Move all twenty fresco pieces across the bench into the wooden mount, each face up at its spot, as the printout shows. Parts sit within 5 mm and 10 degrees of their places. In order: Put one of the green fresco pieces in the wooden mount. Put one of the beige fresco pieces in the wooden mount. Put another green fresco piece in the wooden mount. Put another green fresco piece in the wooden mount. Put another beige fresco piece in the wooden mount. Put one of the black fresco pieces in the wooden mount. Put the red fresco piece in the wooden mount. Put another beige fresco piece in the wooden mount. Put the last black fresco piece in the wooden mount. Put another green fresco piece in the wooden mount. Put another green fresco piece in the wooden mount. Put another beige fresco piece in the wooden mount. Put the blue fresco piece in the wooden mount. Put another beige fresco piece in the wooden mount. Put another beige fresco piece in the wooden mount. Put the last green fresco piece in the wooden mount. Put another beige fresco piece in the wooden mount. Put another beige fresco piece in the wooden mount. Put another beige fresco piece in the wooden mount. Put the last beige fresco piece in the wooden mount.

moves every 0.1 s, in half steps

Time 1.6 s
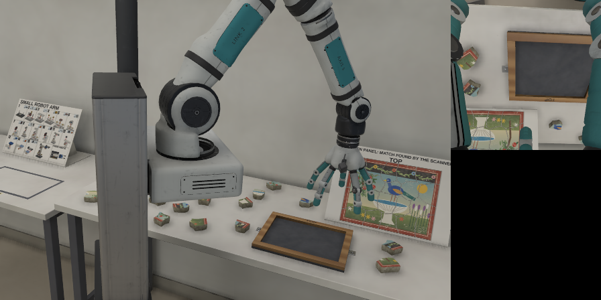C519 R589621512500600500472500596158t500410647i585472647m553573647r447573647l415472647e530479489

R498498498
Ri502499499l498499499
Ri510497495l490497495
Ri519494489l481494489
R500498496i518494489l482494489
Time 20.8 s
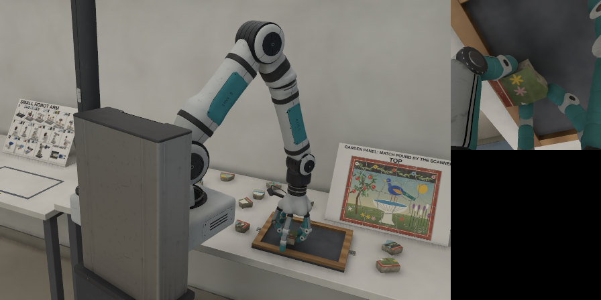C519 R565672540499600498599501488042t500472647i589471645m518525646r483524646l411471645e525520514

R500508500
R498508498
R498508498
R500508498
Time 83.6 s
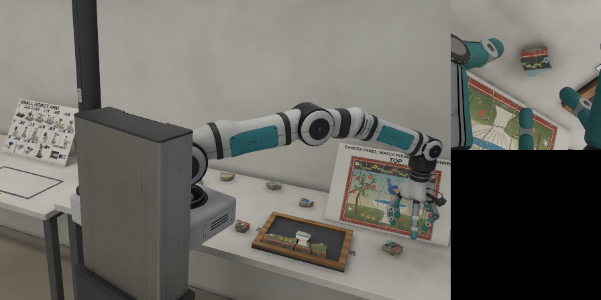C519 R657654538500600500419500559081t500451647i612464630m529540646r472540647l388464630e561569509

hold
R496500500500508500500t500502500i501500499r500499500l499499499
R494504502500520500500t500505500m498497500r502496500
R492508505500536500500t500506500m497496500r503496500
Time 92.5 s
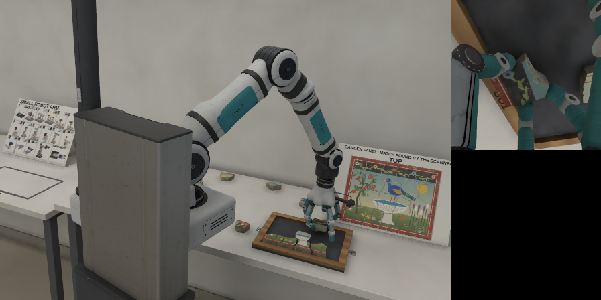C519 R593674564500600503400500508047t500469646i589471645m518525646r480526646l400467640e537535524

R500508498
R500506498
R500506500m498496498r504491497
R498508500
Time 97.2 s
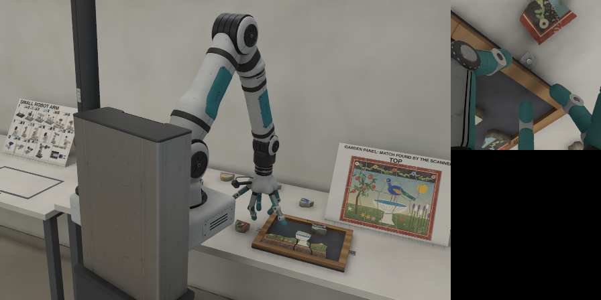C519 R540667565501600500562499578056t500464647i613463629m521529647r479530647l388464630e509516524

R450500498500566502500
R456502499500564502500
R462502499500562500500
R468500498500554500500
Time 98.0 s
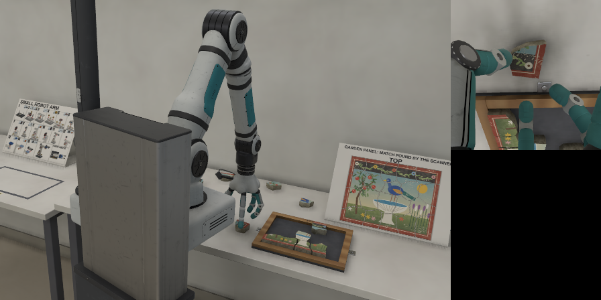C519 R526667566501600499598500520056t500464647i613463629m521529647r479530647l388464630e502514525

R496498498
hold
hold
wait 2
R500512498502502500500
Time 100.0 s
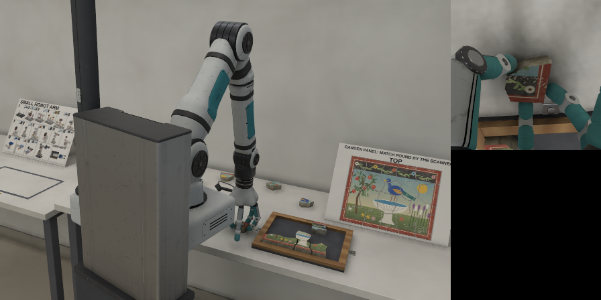C519 R526679566500600500599500515044t500471647i613463629m518525647r482525647l389464631e507522534

R500494498t500502499m499499500r501499499
R500476498t500505497i499501501m498497498r503496497
R502456498t500508496i494502505m496495497r505494496l503501502
R508450499500496500500t500510495m495493496r506492496l506502505
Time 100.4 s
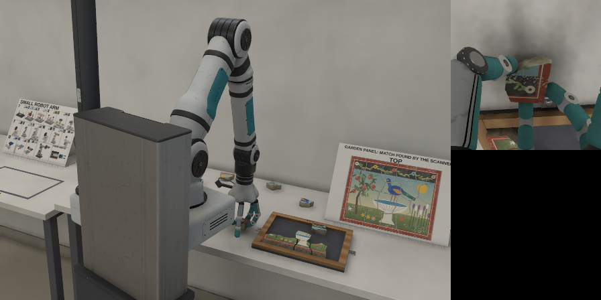C519 R526674566500600500599500515042t500472647i611464631m518524647r483524647l389464631e505518530

R516456503500490500500t500509496i494502505m495494497r505493497l508503507
R529466508500474500500i494502505l505502504
R539474511500458500500i494502505l503501502
R547482514500446500500i494502504l502501502
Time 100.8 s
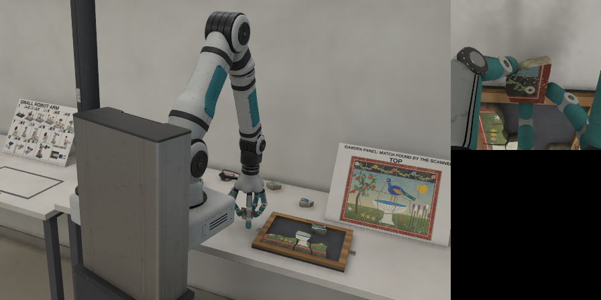C519 R531667568500600500594500534041t500473646i604466637m517524646r483524647l398467639e505515526

R553488516500438500500i494502504l503501502
R555492516500436500500i494502504
R555496516500436500500i493502504l501500501
R553498516500436500500i493502504
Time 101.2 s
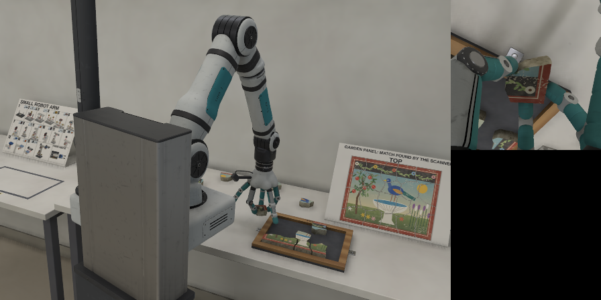C519 R543665572500600500568500573041t500473646i596469642m517524646r483524647l403469642e510518526

R553498516500436500500
R553500516500436500500i496502502
R551502516500436498500
R547504514500438498500
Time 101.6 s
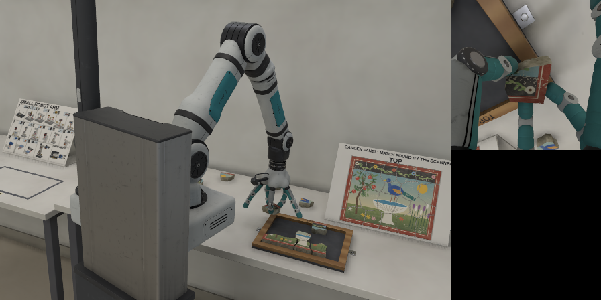C519 R555666576500600500526500597041t500473646i591471645m517524646r483524647l400468640e515522529

R541504511500438500500
R531508510502438500500
R525510506502444500500
R514512501500458498500
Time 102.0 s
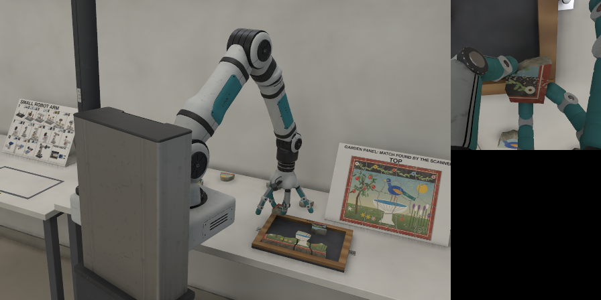C519 R562668579499600500481500598041t500473646i590471645m517524646r483524647l400468640e520526531

R506510502500474498500
R500506500500488500500
R500502498
hold
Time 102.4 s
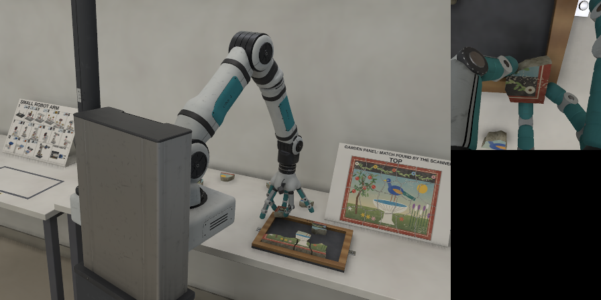C519 R563670579500600500469500595041t500473646i590471645m517524646r483524647l400468640e521527532

hold
hold
R500502498
R500506498502500502500
R500508498
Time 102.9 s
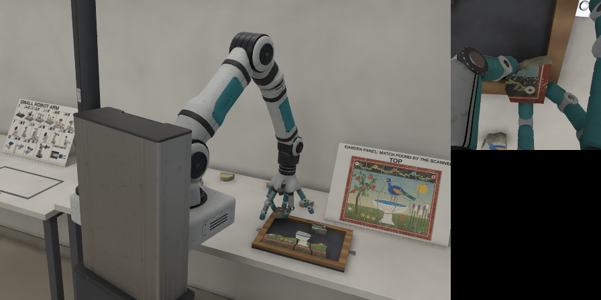C519 R563671579499600500469499595041t500473646i590471645m517524646r483524647l400468640e521528532

R500508496
R500508498
R500508498
R500508498
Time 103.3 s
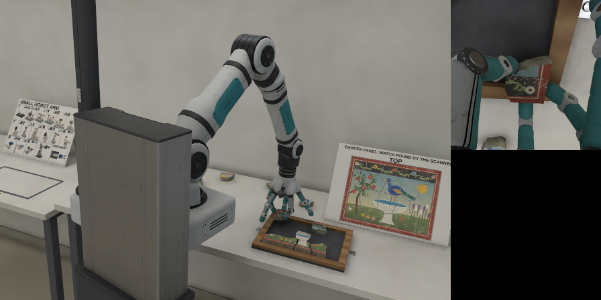C519 R563673579499600500469499595041t500473646i590471645m517524646r483524647l400468640e522529533

R500508498
R500506498t500508497i499500500m494495497r506493497
R500506498
R500508498
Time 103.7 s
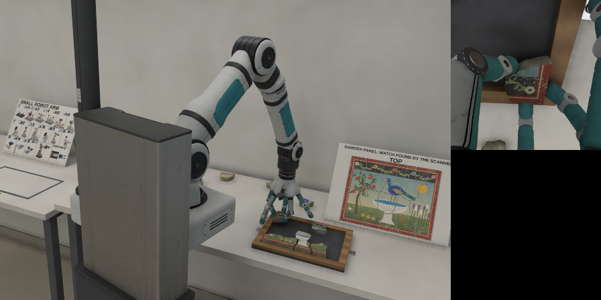C519 R563675579499600500469499595041t500473646i589471645m517524646r482524647l400468640e523530533

R500508498
hold
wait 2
Rt500504498m497497498r503496498
Rt500499500m500499500r500499500
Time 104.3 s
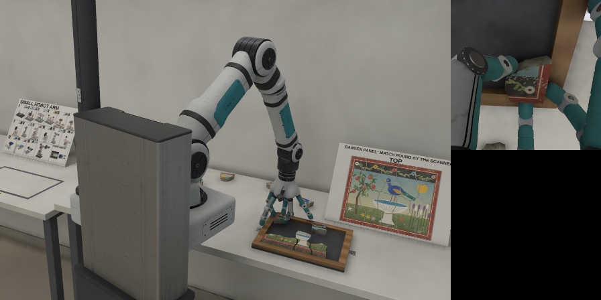C519 R563676579499600501469499595042t500472647i589471645m517524646r482524647l400468640e523531534

Rm500501500r500501500
Rm500501500r500501500
Rt500500499m500501500r500501500
Rt500499500i502499499m501501500r499501500l499500499
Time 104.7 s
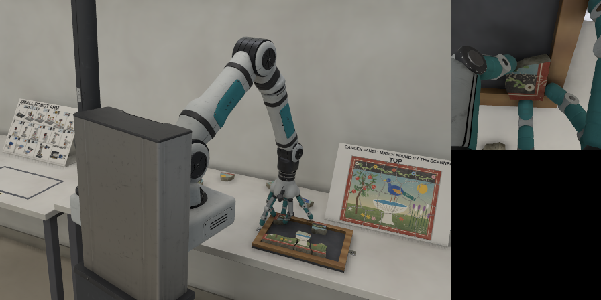C519 R563676579499600501469499595045t500471646i589471645m518525647r481525647l400468640e523531534

Rt500496500m502502500r498503500
Rt500497500
Ri509497495m501501500r500501500l495498496
Rt500499500i515495491l491497493
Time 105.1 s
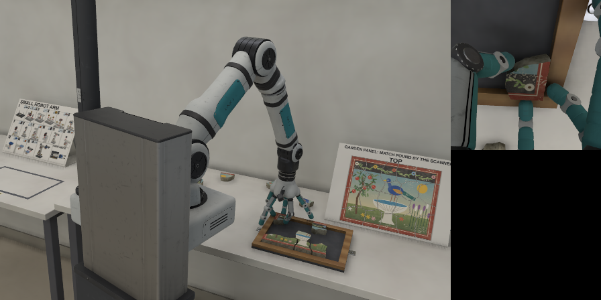C519 R563676579499600501469499595050t500468646i595469642m519527647r480528647l398467638e523531534

Ri516495490l490497492
Ri513496491l492497494
Ri508497493l495498496
Ri505498496
Rl499500499
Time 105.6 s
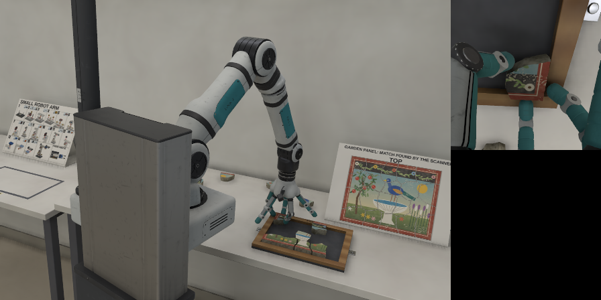C519 R563676579499600500469499595050t500467646i610464632m519527647r481527647l388464630e523531534

R498488498t500496500i504499496m502503500r498502499l499500499
R498466498t500494500m503504500r497504499
R482452495500502500500r497504500
R453450493500506500500t500498500
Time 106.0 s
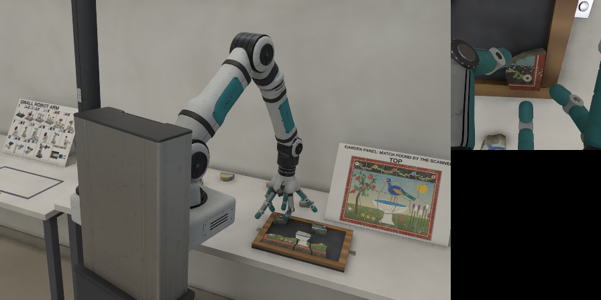C519 R561670579499600501470499595058t500462647i611464631m522530647r478530646l388464629e520527531

R423462492500514500500
R403474491500524500500
R393486492500530502500
R391494490500534502500
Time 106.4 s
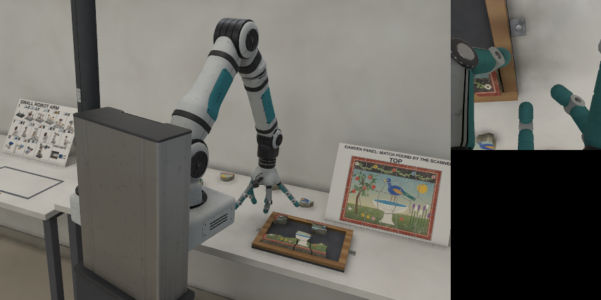C519 R542665577500600501486499599060t500462647i611464631m522531647r478531647l387463629e509518528

R391500490500534500500
R391502490500534500500
R391502490500536502500
R391502490500536502500
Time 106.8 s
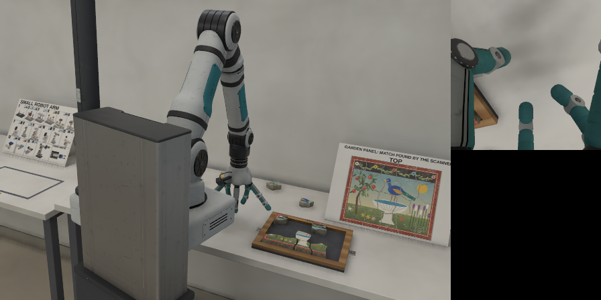C519 R518665575500600501512499599060t500462647i611464631m522531647r478531647l387464629e497514528

R391504490500536502500
R391504490500536502500
R391502490500536502500
R391502490500536502500
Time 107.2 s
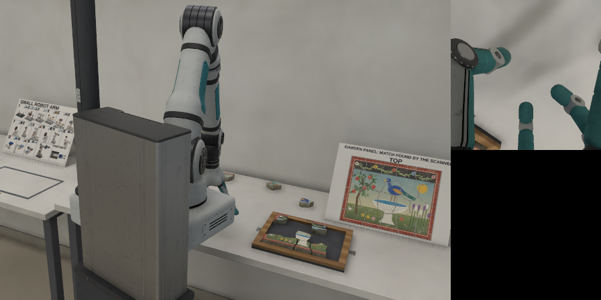C519 R494666573501600500538500592060t500462647i611464631m522531647r478531647l387464629e486512528

R391502490500536502500
R391502490500536502500
R395502492500534502500
R403502491500532502500
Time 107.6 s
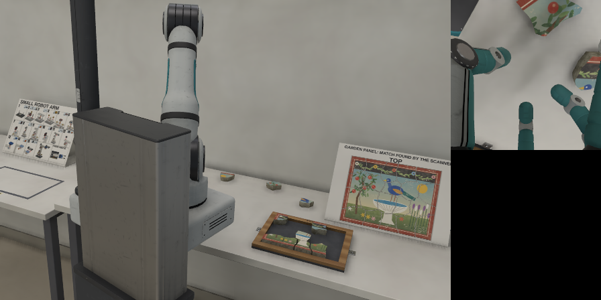C519 R470667571501600500561499579060t500462647i611464631m522531647r478531647l387464629e474512528

R421502492500526502500
R443502494500516502500
R466500499500508502500
R486498499500504502500
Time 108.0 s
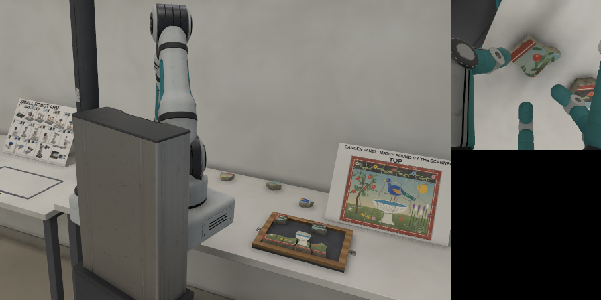C519 R457667570501600500572499570060t500462647i611464631m522531647r478531647l387464629e467513528

hold
hold
hold
hold
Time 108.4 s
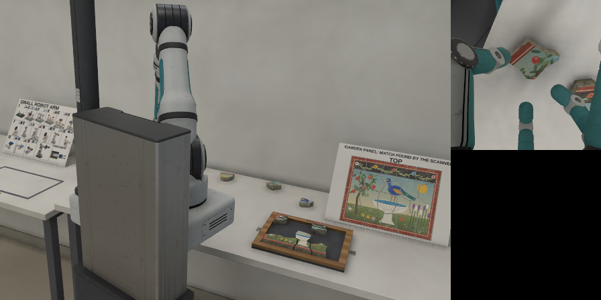C519 R456667570501600500572500569060t500462647i611464631m522531647r478531647l387464629e467513528

hold
R502500500
hold
R502498498
hold
R502498498
R500506500500502500500
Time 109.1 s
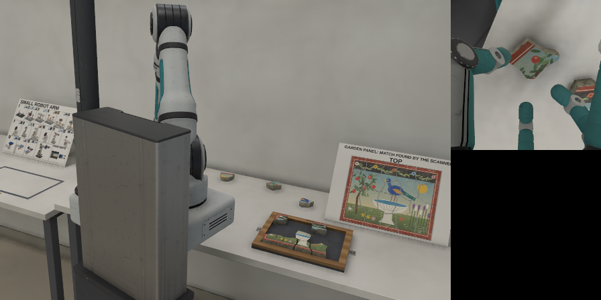C519 R457667570500600500572500569060t500462647i611464631m522531647r478531647l387464629e468513528

R498520502500508500500
R498534502500510500500
R500544500502508500500
R500542498
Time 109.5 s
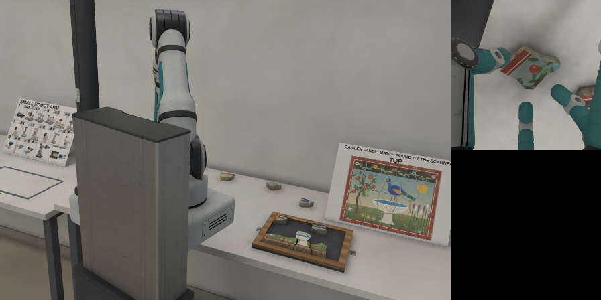C519 R456674571501600500576500565060t500462647i611464631m522531647r478531647l387464629e466517534

R500532498500502502500
R500518500
R502506498
hold
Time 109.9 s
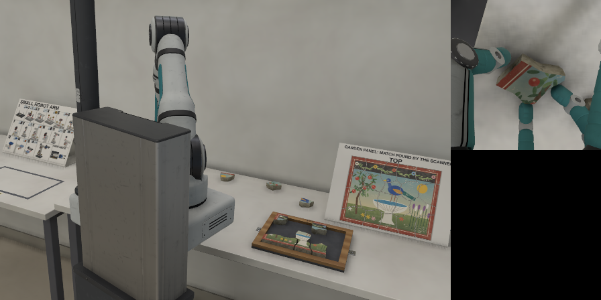C519 R456679571500600500577500564060t500462647i611464631m522531647r478531647l387464629e465520538

hold
hold
R500500498t500503500i502499498m498497500r502497500
Rt500505500m497496500r503496500
Rt500505500m497496500r503495500
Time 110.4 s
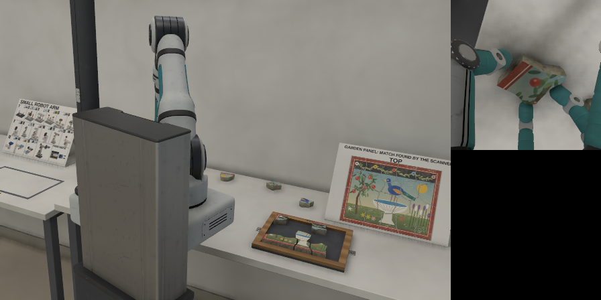C519 R456679571500600500577500564055t500464647i611464631m521529647r479529647l387464629e465520539

Rt500505500m497496500r503495500
Rt500505500m497496500r503495500
Rt500505500m497496500r503495500
Rt500501499m499499499r501498499
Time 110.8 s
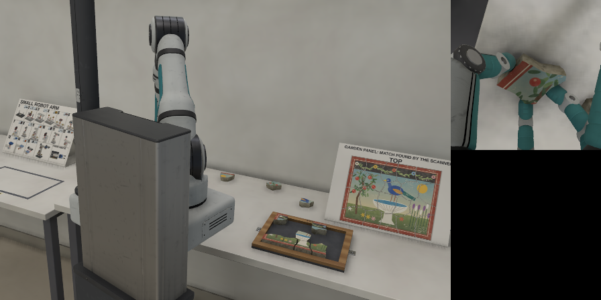C519 R456679571500600500577500564047t500469647i611464631m518525647r481525648l387464629e465520539

Rt500504498i501500499m498497498r503496498l501500501
Rt500508496i498501502m496495497r505494496l505502505
Rt500510496i495502505m495494497r506493496l506502505
R502486498i493502506r505493497l506502505
R502464498i493502506l506502505
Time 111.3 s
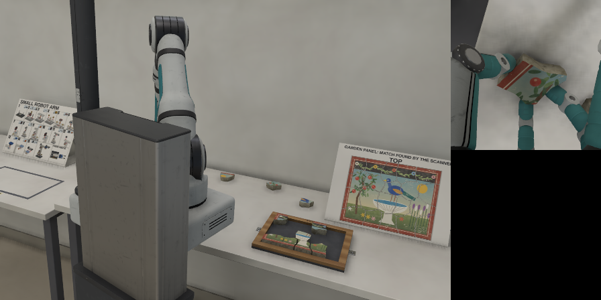C519 R456679571500600500577500564045t500470646i607465635m518525646r482525646l393465634e465520538

R512448497i494502504l506502505
R528446498500502500500t500508497i496501503l506502505
R556454496500510500500i496501502
R586468494500520500500i496502503m496494498
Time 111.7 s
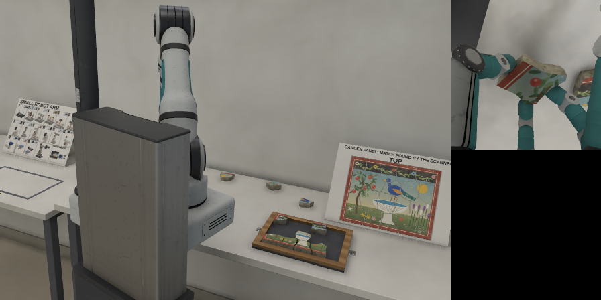C519 R462668571500600500579500562045t500470646i600467639m518525646r482525647l399467639e471513529

R606480494500530498500
R612488492500538498500i496501502
R612494492500542498500i499500501
R612496492500542498500
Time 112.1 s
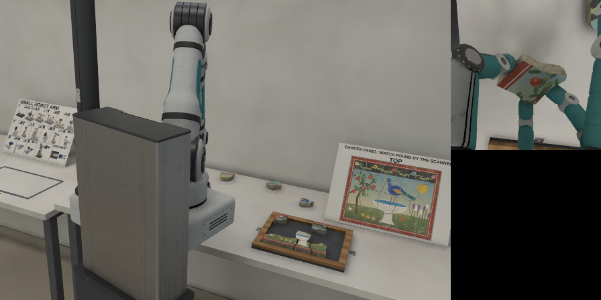C519 R486665570500600500592500539045t500470646i596469642m518525646r482525647l400468640e482511525

R612498494500542498500i499500500m496494497r504493497
R612500494500542498500i502499499
R612500494500542498500
R612498492500542498500
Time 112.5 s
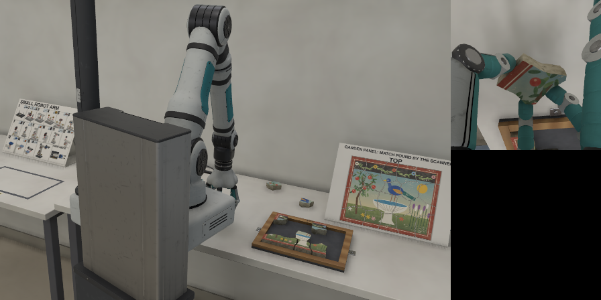C519 R510665569499600500600501508045t500469646i596469643m518524646r482525647l400468640e494512525

R614498491500542498500
R614500493500542498500
R612502494500542498500
R612502494500542498500
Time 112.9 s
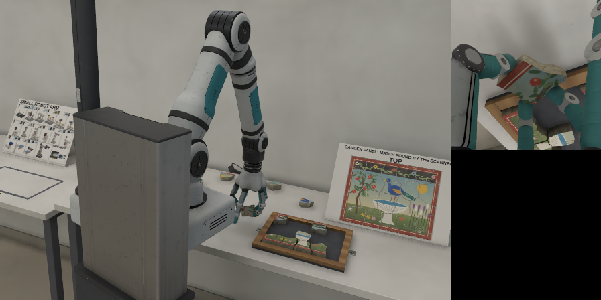C519 R534665568499600500597501477045t500469646i597468642m518524646r482525647l400468640e506515525

R608504492500542498500
R598508493500538498500
R576512494500530498500
R550518496500520498500
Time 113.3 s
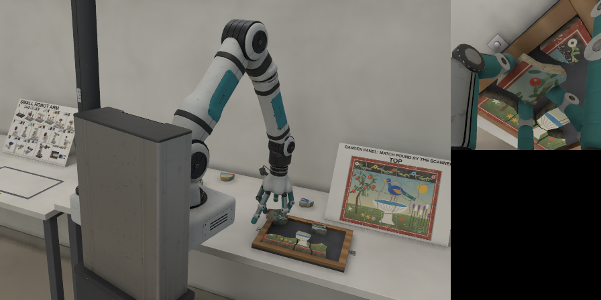C519 R555667567499600500587500451045t500469646i597468642m518524646r482525647l400468640e517520525

R526516496500512498500
hold
hold
hold
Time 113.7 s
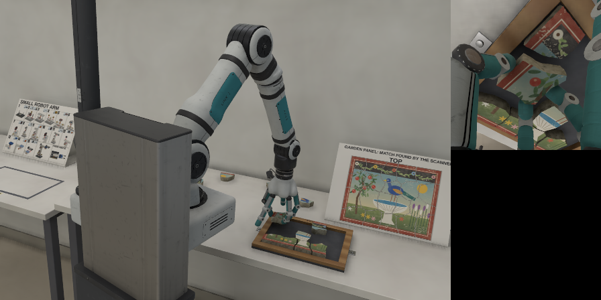C519 R558670566500600500584500446045t500469646i597468642m518524646r482525647l400468640e519522526

R500498500
R500500500
R500504498502500500500
R500508496504500500500
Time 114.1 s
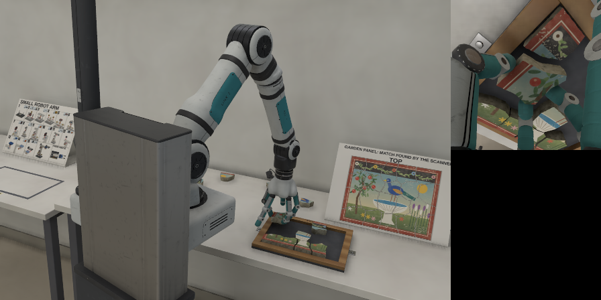C519 R558670567500600500584500446045t500469646i597468642m518524646r482525647l400468640e519522526

R500508496
R500508498
R500508498
R500508498
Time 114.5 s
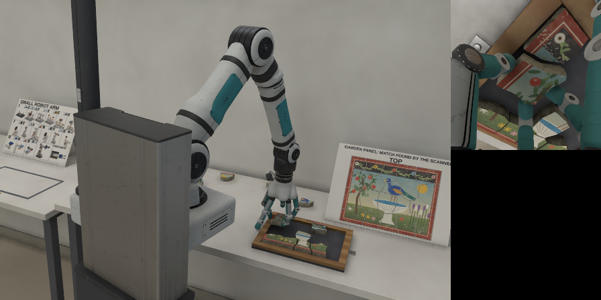C519 R558673566500600501584500446045t500469646i597468642m518524646r482525647l400468640e520524527

R500506498
R500506498
R500508498
R500508498
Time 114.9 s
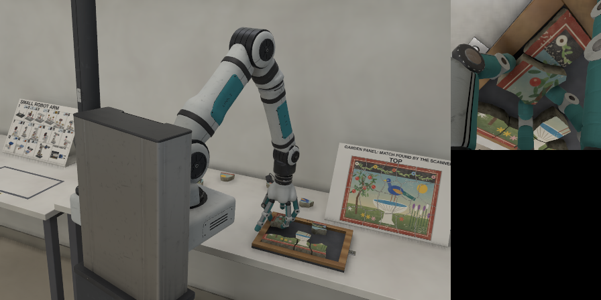C519 R559675567500600501584500446045t500469646i597468642m518524646r482525647l400468640e521525528

R500508498
R500508498
hold
hold
